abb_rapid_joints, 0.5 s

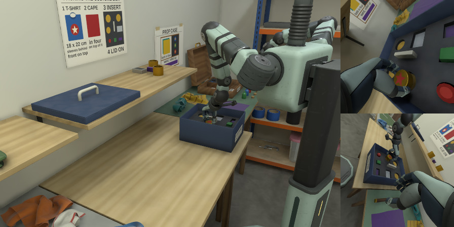R joints 160 64 10 118 32 -33 -109, 400 -280 282, 0 0 -100, 31 95 0, 35, tips 12 15 104, 17 63 106, 3 63 105, -11 64 102. L joints 117 -10 28 124 29 42 16, 408 53 121, 0 0 -100, -98 21 0, 41, tips 13 -9 105, 20 -63 105, 5 -63 105, -8 -35 47. Torso joints 840. Base. Camera -429 994 693, 72 -58 -39, -63 -78 0
T_ROB_R: MoveAbsJ [159.8,64.3,10.3,118.3,31.6,-32.6,-108.5], vmax, fine, tool0;
T_ROB_R: g_MoveTo 35.3;
T_ROB_R: Set_thumb [12.4,15.3,104.2];
T_ROB_R: Set_index [17.5,63.2,105.6];
T_ROB_R: Set_middle [3.2,63.3,105.1];
T_ROB_R: Set_ring [-10.8,63.7,102.3];
T_ROB_L: MoveAbsJ [116.8,-10.3,27.5,124.2,29.3,41.8,15.6], vmax, fine, tool0;
T_ROB_L: g_MoveTo 41.0;
T_ROB_L: Set_thumb [12.9,-9.2,104.6];
T_ROB_L: Set_index [19.6,-63.0,105.2];
T_ROB_L: Set_middle [5.2,-62.6,105.2];
T_ROB_L: Set_ring [-8.3,-35.4,47.2];
Set_torso [840.2];
Set_base [0.0,0.0,0.0];

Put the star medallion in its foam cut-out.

T_ROB_R: Set_thumb [12.5,15.1,104.2];
T_ROB_R: Set_index [17.4,63.5,105.6];
T_ROB_R: Set_middle [3.3,63.4,105.1];
T_ROB_R: Set_ring [-10.8,64.1,102.3];
T_ROB_L: MoveAbsJ [114.5,-10.8,26.6,122.6,28.9,42.7,15.2], vmax, fine, tool0;
T_ROB_L: g_MoveTo 26.1;
T_ROB_L: Set_thumb [13.8,-22.9,102.5];
T_ROB_L: Set_index [18.9,-56.6,104.2];
T_ROB_L: Set_middle [5.1,-55.2,103.3];
T_ROB_L: Set_ring [-8.3,-35.5,47.1];
